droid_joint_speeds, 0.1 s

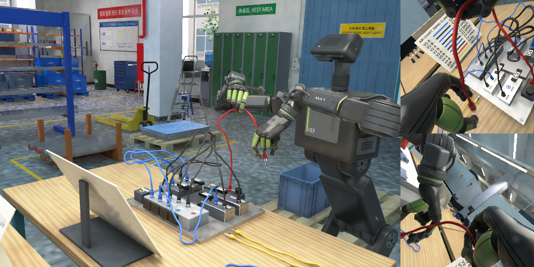R joints 78 57 -53 126 84 -44 4, 442 -66 394, 43 43 -79, 29 76 57, 0, tips 16 40 106, 19 49 108, 7 45 63, -10 43 56, -22 42 51. L joints 102 34 -85 127 74 -81 86, 387 24 273, -11 -13 -99, -97 22 8, 35, tips 15 -22 124, 24 -72 125, 6 -72 125, -10 -40 66, -21 -39 60. Torso joints 454. Base. Camera 1182 951 612, -49 -84 -23, -87 49 3

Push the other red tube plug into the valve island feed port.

[-0.02, 0.03, 0.01, 0.02, 0.02, 0.02, -0.02, 1.00, 0.000, 0.000, 0.000, 0.000, 0.000, 0.000, 0.000, 0.000, 0.000, 0.000, 0.000, 0.000, 0.000, 0.000, 0.000, 0.05, -0.24, -0.09, -0.20, 0.19, -0.22, -0.05, 0.63, 0.000, 0.000, 0.000, 0.000, 0.000, 0.000, 0.002, -0.018, -0.007, 0.000, 0.000, 0.000, 0.000, 0.000, 0.000, 0.000, 0.000, 0.000, 0.00]
